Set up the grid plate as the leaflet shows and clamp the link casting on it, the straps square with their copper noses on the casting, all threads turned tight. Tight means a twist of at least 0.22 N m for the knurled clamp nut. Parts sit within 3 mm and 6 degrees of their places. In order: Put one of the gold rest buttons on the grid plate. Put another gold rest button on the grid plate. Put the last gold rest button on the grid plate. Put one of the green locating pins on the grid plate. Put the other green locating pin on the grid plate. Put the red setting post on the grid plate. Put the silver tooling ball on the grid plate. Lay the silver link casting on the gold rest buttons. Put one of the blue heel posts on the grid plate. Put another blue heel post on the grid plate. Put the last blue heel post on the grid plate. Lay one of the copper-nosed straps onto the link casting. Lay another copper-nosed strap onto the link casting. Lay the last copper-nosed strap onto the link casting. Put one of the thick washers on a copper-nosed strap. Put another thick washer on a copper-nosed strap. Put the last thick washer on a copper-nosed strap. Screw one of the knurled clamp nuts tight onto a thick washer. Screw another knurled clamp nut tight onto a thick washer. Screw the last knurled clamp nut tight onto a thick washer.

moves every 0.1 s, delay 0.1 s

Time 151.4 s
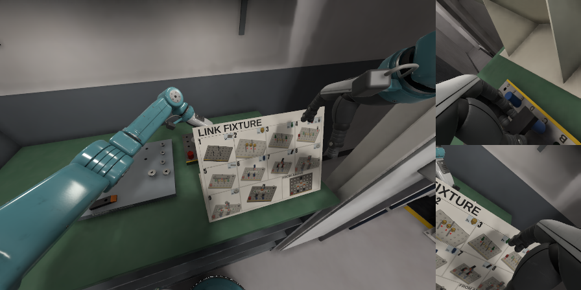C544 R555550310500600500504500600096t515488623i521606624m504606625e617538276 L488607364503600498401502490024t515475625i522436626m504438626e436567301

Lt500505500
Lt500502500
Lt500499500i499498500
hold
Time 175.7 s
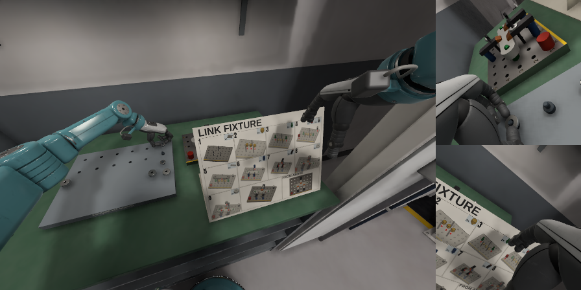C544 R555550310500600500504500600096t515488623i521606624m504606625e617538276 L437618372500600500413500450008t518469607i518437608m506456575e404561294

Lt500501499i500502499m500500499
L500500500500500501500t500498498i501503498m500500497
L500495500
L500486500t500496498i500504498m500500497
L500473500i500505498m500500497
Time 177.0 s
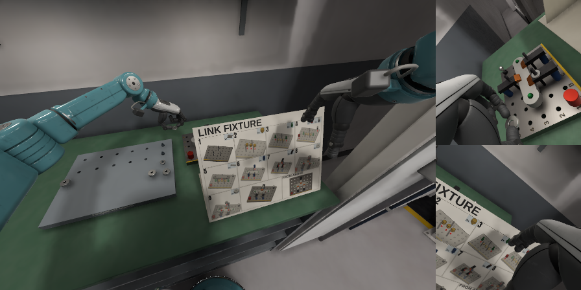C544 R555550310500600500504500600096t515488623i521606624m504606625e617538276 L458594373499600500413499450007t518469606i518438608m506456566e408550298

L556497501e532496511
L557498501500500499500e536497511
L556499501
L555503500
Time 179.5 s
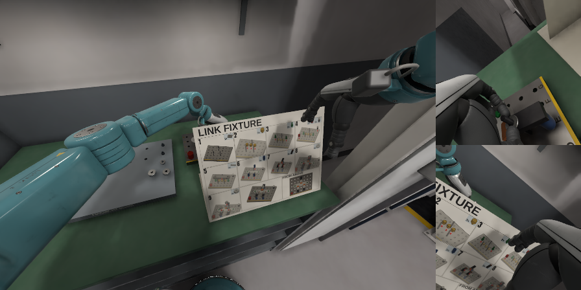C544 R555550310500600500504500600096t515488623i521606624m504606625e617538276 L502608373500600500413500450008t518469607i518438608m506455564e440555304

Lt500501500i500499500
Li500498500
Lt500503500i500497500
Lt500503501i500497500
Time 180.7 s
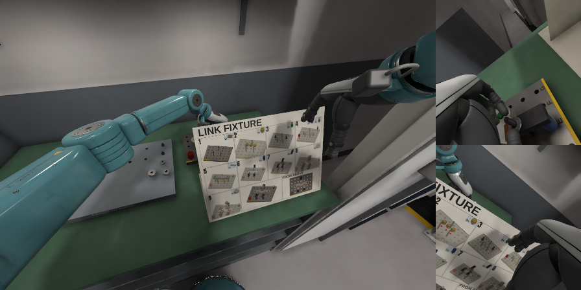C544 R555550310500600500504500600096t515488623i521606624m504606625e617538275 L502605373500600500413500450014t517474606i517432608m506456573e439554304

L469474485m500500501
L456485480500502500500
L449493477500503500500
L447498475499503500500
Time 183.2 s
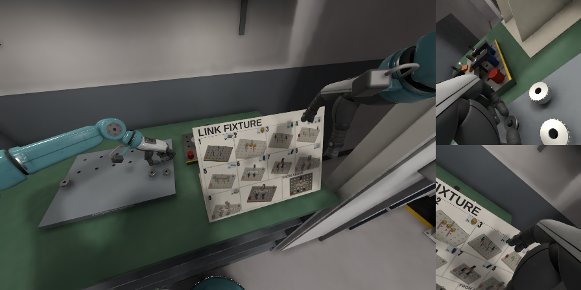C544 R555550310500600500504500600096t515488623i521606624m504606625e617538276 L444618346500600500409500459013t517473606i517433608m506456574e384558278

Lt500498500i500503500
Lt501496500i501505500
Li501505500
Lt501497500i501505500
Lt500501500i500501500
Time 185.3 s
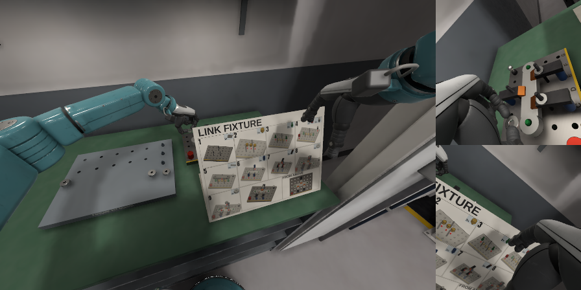C544 R555550310500600500504500600096t515488623i521606624m504606625e617538276 L472596372500600499437499423007t518469607i518438608m506456565e408549298

L538500535501482500500
L535503533502483501500
L523511521502489501500
L510517509501495500500
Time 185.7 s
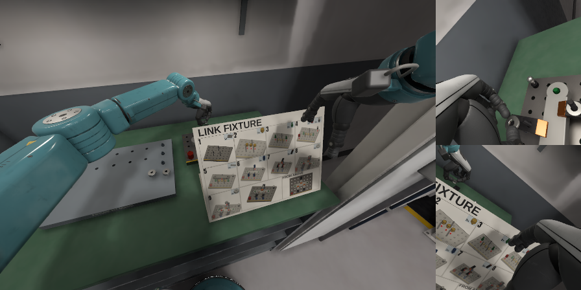C544 R555550310500600500504500600096t515488623i521606624m504606625e616538276 L488597386500600499458499409007t518469607i518438608m506456565e436547305

L501515503
L500507501
hold
L500501500
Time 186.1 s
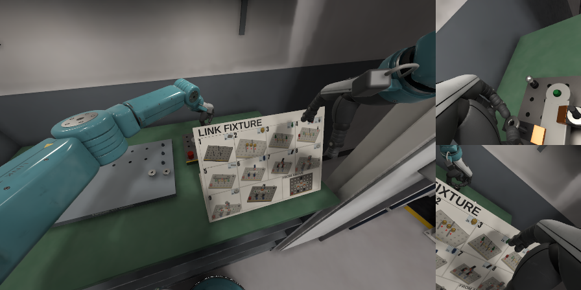C544 R555550310500600500504500600096t515488623i521606624m504606625e617538276 L489601387500600500459500409007t518469607i518438608m506456565e438549305

hold
hold
L500503500
L500505499
L500508499
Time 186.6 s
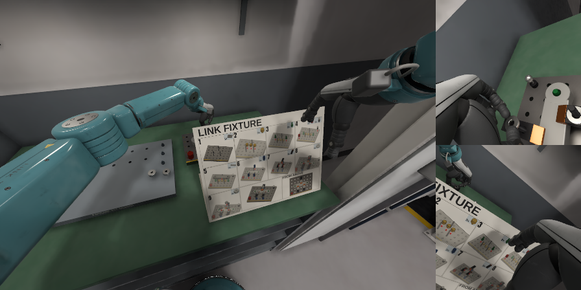C544 R555550310500600500504500600096t515488623i521606624m504606625e617538276 L489602387500600500459500409007t518469607i518438608m506456565e438550305

L500511500
L500514500
L500515500
L500510500e502501500
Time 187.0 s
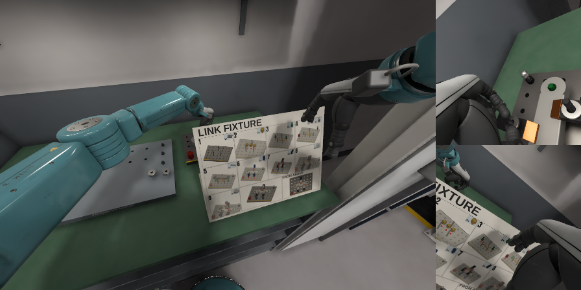C544 R555550310500600500504500600096t515488623i521606624m504606625e617538276 L489607386500600500459500409007t518469607i518438608m506456565e439553305

hold
hold
hold
Lt500499499i500502499
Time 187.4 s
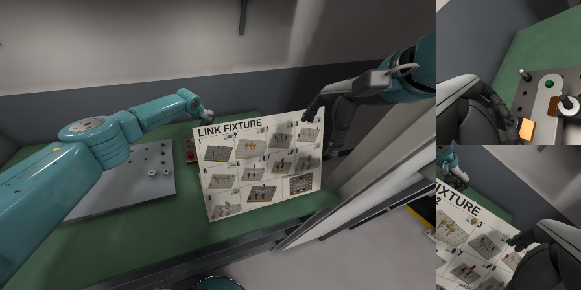C544 R555550310500600500504500600096t515488623i521606624m504606625e617538276 L489608387500600500459500409007t518469607i518438608m506456565e439552305

Lt500499500i500501500
L500501500t500501500i500499500
Lt500502500i500498500
Lt500503501i500497500
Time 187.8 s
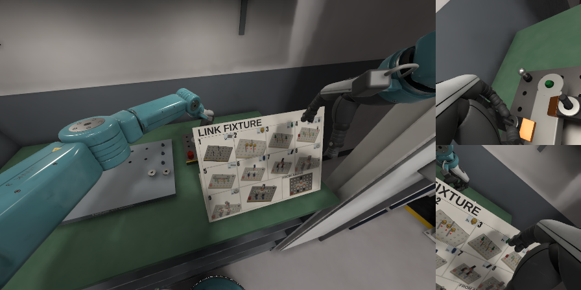C544 R555550310500600500504500600096t515488623i521606624m504606625e617538276 L489608387500600500459500409008t518470607i518438608m506456565e439552305

Lt500502500i500496500m500500501
Li500498500m500500505
Lm500500506
L500497500m500500506
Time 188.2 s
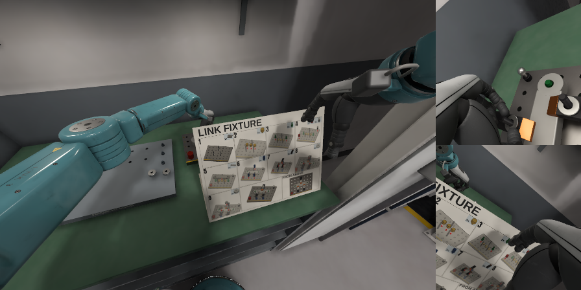C544 R555550310500600500504500600096t515488623i521606624m504606625e617538276 L489608387500600500459500409012t518472607i518434608m506457568e439552305

L500492500m500500504
L500485500m500500503
L500480500
L500476500
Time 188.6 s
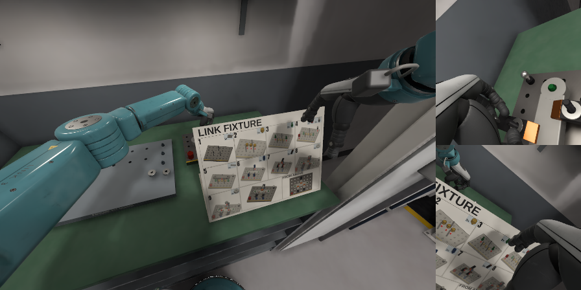C544 R555550310500600500504500600096t515488623i521606624m504606625e617538276 L489604387500600500459500409012t518472607i518434608m506457573e438551305

L500475500
L500480500
L500491500
L500498500
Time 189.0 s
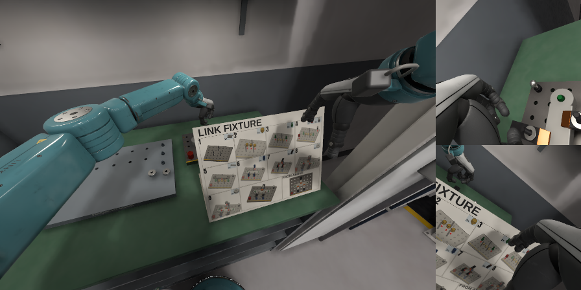C544 R555550310500600500504500600096t515488623i521606624m504606625e617538276 L489595387500600500459500409012t518472607i518434608m506457574e437546305

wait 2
Lt500501501i499499502m500500501
Lt500506509i499491511m499499512
Lt500518516i501476517m498490532
Lt499531516i505467513m499462547
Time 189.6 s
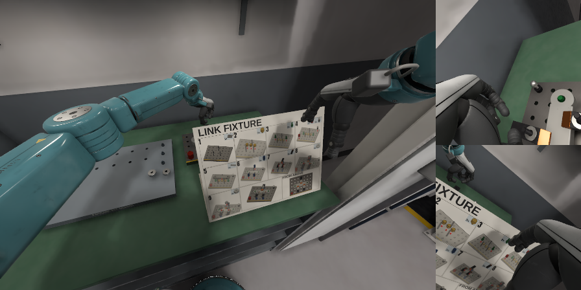C544 R555550310500600500504500600096t515488623i521606624m504606625e617538276 L489595386500600500459500409019t518476612i517428616m506457581e437546305

Lt501529509i504473505m501441538
Lt498522500i505488500m502455518
Lt498511498i503494499m502473502
Lm501488499
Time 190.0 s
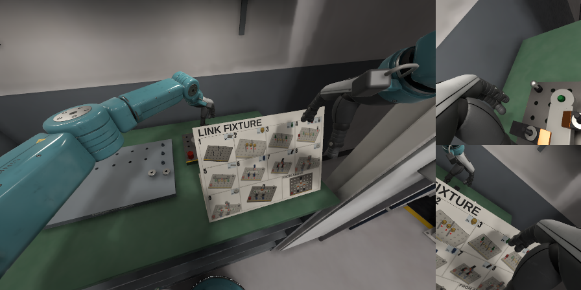C544 R555550310500600500504500600096t515488623i521606624m504606625e617538276 L489595387500600500459500409091t518507625i521397625m506406626e437546305

Lm500492500
Lt499501500
L494499497500501500500t499493501i500508501m500508500
L482498491500502500500t500487501i500514501m500512500
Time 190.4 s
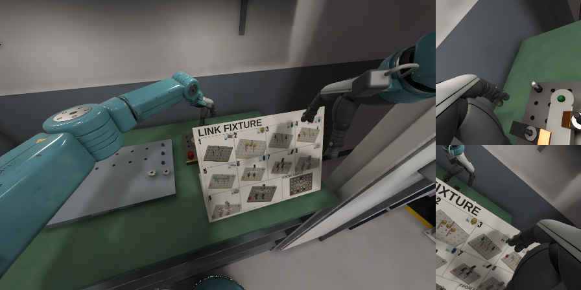C544 R555550310500600500504500600096t515488623i521606624m504606625e617538276 L489595386500600500459500409096t515512623i523394624m507394625e437546305

L468500484500503500500i500514501m500512500
L458502478500505500500t500490501i500511500m500512500e444501488
L453504475500506500500i500511500m500512500e442501483
L451505474499506500500i500511500m500512500e445503478
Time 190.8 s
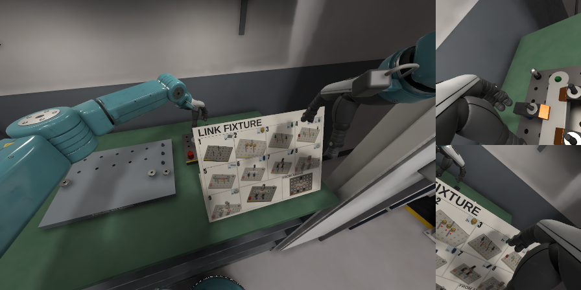C544 R555550310500600500504500600096t515488623i521606624m504606625e617538275 L477595381500600501455500411075t515499626i523410626m507408625e420547303

L451506473499506500500t500499498i500511500m500512500e450504476
L451506474499506500500t500494499i500506500m500511500e453503472
L450506474499506500500t500491500i500505500m500505500
L450506474499506500500t500490500i500504500m500504500
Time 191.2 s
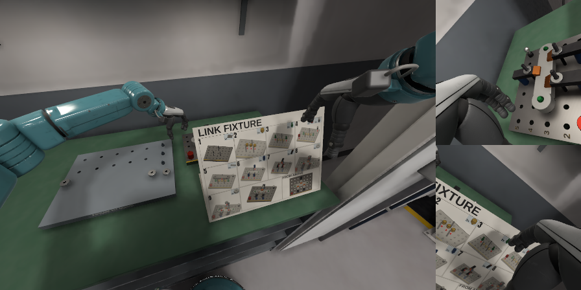C544 R555550310500600500503500600096t515488623i521606624m504606625e617538275 L457597370499600501448500415057t515495625i523423626m506423625e398548293

L451506473499506500500t500489500
L451505474499506500500t500500499
L451505474499506500500t500496499i500503499m500503499
L451506474499506500500t500497500i501500500m500499500
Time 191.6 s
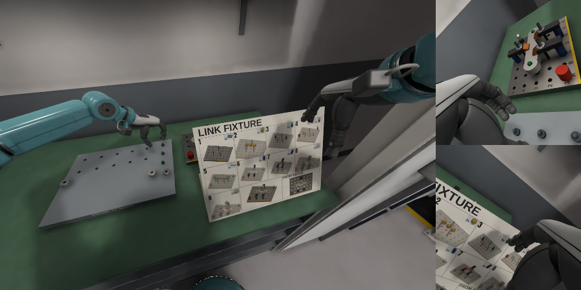C544 R555550310500600500504500600096t515488623i521606624m504606625e617538276 L436600359499600501440500420042t515484625i523427626m506427625e383549279

L450506474499506500500t500496500i500501500m500501500
L450506475500506500500t500494500i500502500m500502500
L451506474500506500500t500499500i500499500m500499500
L451505474499506500500t500499500
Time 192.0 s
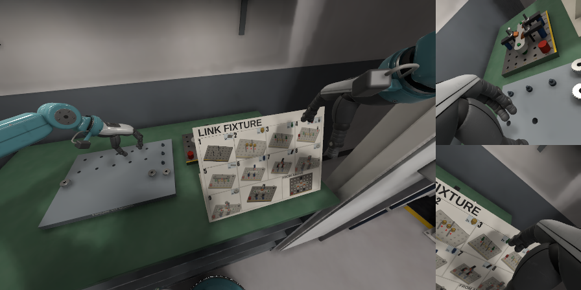C544 R555550310500600500504500600096t515488623i521606624m504606625e617538276 L414602348500600501434500425038t515481624i524428625m506428625e373549264

L451505474499506500500m500498500
L451506475500506500500
L451506475500506500500
L451506474499506500500
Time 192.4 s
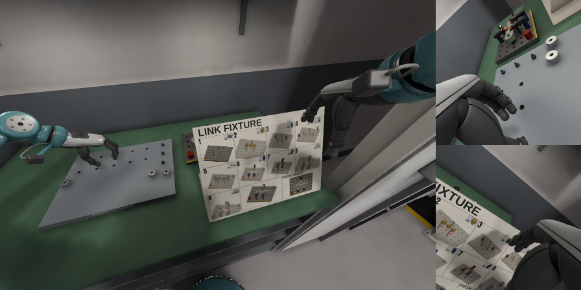C544 R555550310500600500504500600096t515488623i521606624m504606625e617538276 L391605335500600501427500432038t515480624i524427625m506427625e367546250

L451506474499506500500
L451507475500506501500
L457507478500505501500
L467508482499504500500
